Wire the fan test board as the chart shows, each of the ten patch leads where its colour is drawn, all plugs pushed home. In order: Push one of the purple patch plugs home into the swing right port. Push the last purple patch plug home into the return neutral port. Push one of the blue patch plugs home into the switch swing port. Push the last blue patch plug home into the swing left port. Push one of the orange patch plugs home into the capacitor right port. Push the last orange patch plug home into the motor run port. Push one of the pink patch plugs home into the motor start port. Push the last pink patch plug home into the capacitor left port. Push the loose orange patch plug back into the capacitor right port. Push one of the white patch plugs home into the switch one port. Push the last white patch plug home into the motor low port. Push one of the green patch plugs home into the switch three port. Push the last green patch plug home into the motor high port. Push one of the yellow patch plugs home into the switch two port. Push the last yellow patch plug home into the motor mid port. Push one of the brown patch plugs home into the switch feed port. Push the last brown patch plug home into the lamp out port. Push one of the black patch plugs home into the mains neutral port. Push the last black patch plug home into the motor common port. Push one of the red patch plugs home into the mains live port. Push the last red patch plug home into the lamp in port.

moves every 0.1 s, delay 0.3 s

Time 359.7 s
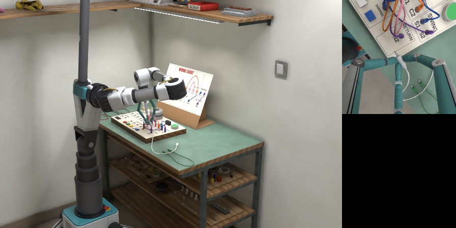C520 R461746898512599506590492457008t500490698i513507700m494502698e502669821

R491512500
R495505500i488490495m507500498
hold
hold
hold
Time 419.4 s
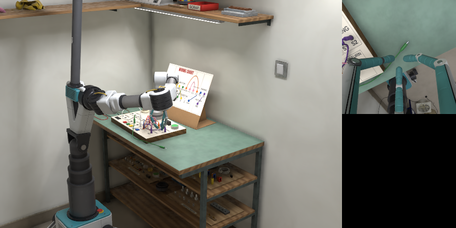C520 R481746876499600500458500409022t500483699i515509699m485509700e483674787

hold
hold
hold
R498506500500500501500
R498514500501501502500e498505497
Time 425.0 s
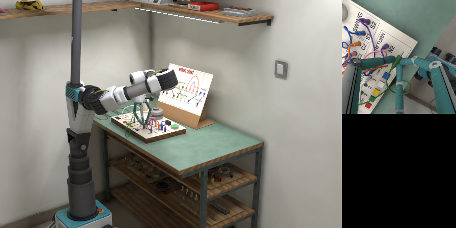C520 R454753901511599508419514444007t500485699i505505698m494505697e490658823

hold
hold
R498499500
hold
Rt500509497i494493496m505496498
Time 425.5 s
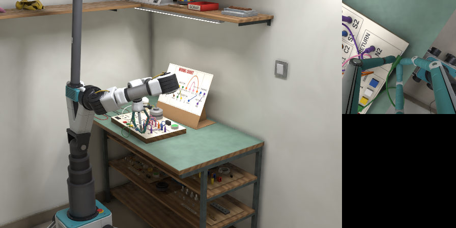C520 R452760897511599508418514444007t500485699i504505698m494505697e491662821

R498504500500499499500t500507498i496495498m503497499
R497509500499497499500t500505499i497496499m501498500
R496514500498497498500i498496499m500498500
R496514501497498497500t500504499i499497499m499499500
R495511502492500493500t500504499m499499500
R494507504486502489500t500503499i500497499m498499500e495486567
R494504507480503484500e487481592
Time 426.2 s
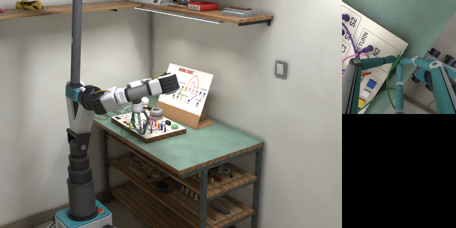C520 R452763897512599507420514442008t500485700i505506699m494505698e492662824

R493503508476505482500e479484601
R493503508475505480500i500498500m499499501
R494504507475506480500
R495505506475506480500t500503499
R495506506475506480500t500502500
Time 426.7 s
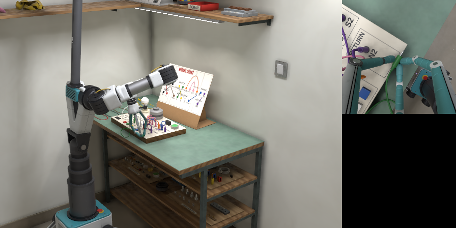C520 R451766897528595486421515441009t500484699i506506698m492506698e488657853

R496506505474506480500m501499499
R496507505475506480500t500502500m499499500
R497506504478506483500
R497505503483504486500t500503499m499499500
R498503501490503492500
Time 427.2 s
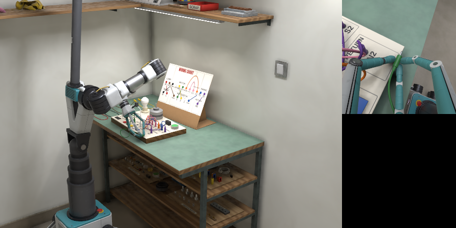C520 R450766898551571451421517442010t500485699i507506699m492506699e472662892

R498501500495501496500
hold
R499499500
hold
hold
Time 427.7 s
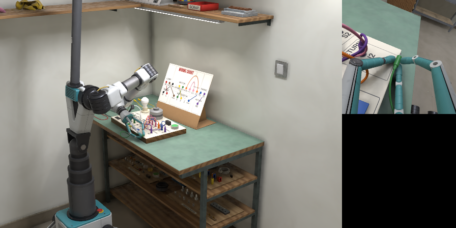C520 R450767898558547434420518443010t500485699i507506699m491505698e461672906

hold
R499500500
hold
R499500499
hold
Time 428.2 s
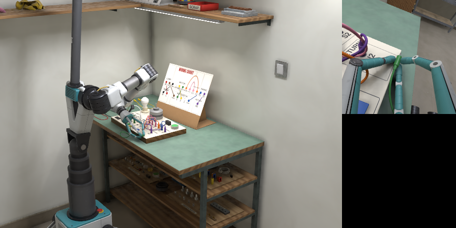C520 R450767898559547434420518442010t500485699i507506699m491505698e461672907

hold
R499498500t500504499i497496499m502499499
R498495500501500500500t500508497i492493496m507496497
R498487501503500501500t500513496i486490494m513493495
R497477504507501502500t500512496i488491494m511494495
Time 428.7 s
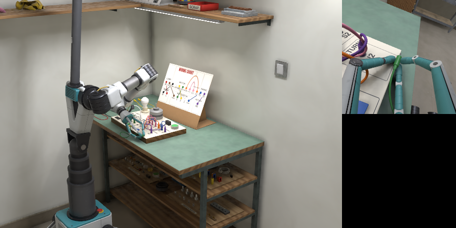C520 R450767898559547434420518442010t500485699i507506699m491505698e461672907

R496463508512501504500e507458477
R495451511517501506500i488490495m510494496e502435467
R495439515523502508500e506425450
R494431518527503509500t500512496i487490494m511493495
R495426520530504511500t500514495i485488492m514492494
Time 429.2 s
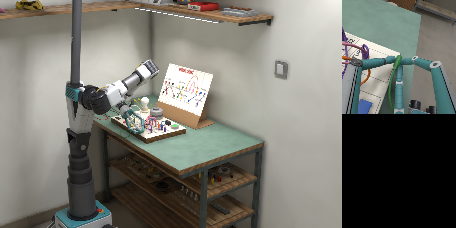C520 R450759900556555439419521445006t500487699i505506698m494504697e462665903

R496426521531504512500t500516495i484487492m516491493
R497433524532504512500t500516494i483487491
R499445528531504512500
R502463536531505513500
R505481543530505514500e528518456
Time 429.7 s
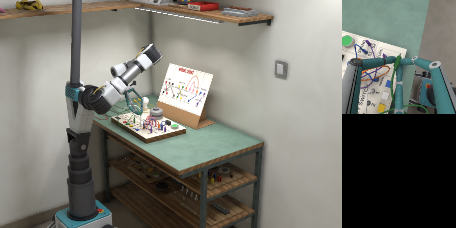C520 R447732910543584466413528459006t500487699i504506698m494504698e468637876

R509501550530505515500
R511517556530505516500
R513528560530505516500
R512533561529505516500
R512538558526504515500
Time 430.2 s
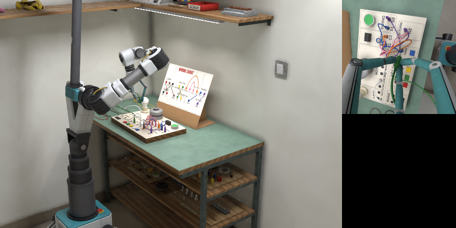C520 R448722929523597506405523478006t500487698i504506698m494505698e478637852

R510542553522504513500
R508548544517503510500e516545504
R505551535512502507500e511539508
R503551523507501504500e508532509
R500546514
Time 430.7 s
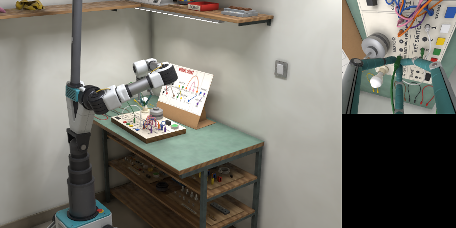C520 R452737957503591541401507491006t500487698i504506698m494505698e489657848

R499537506
R498526503
R499515500
R499506500
hold
